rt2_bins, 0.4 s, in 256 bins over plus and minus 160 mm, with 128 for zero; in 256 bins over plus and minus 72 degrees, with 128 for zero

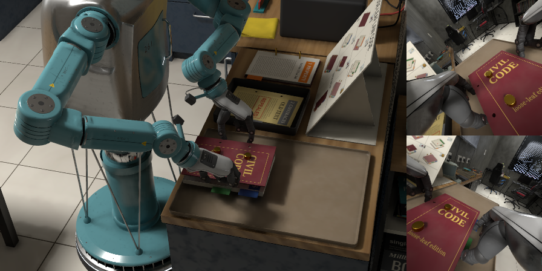R 445 -349 61, -1 33 -94, 100 3 0, 35, tips 14 13 124, 14 81 125, 7 44 74. L 440 -183 61, 0 -13 -99, -100 -5 0, 35, tips 14 -13 124, 15 -81 126, 6 -44 75. Base. Camera 806 -1446 1143, -27 73 -63, 95 30 -5

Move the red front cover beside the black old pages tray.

0 127 140 128 128 128 128 167 129 129 128 129 127 128 128 128 128 127 140 128 128 128 128 166 128 128 128 128 128 127 128 128 128 128 128 128
